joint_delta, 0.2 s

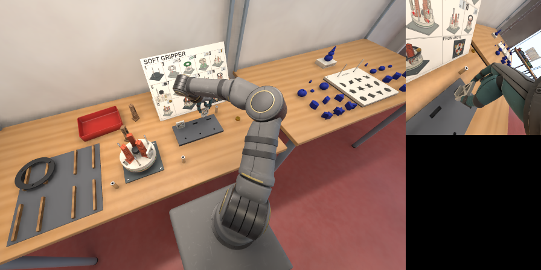R joints 46 56 69 92 -88 88 119, 537 -97 92, 0 0 -100, 19 -98 0, 22, tips 13 15 104, 13 62 105, 5 37 53. Torso joints 524. Base. Camera 8 131 663, 55 -22 -80, -38 -93 0

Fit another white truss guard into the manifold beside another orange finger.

R535475547567481454432486t501510498i501489498m500500500 B500500500
